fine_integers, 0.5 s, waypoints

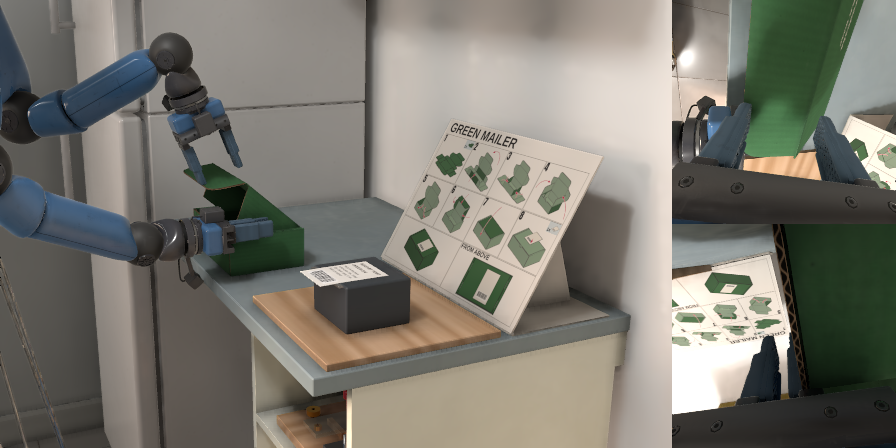R 543 -113 930, 100 1 1, -1 100 1, 13. L 487 -29 1027, 35 0 -94, 94 0 35, 64. Base. Camera 22 -1518 1350, 41 87 -27, 90 -43 0
54262,-11343,93013,10,15589,140,1343,48695,-2948,102677,20236,20280,3616,6396,0,0,0

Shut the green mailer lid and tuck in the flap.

54150,-11407,92053,-73,15682,42,1394,50265,-3136,99677,20255,20294,3585,6418,-7,7,2
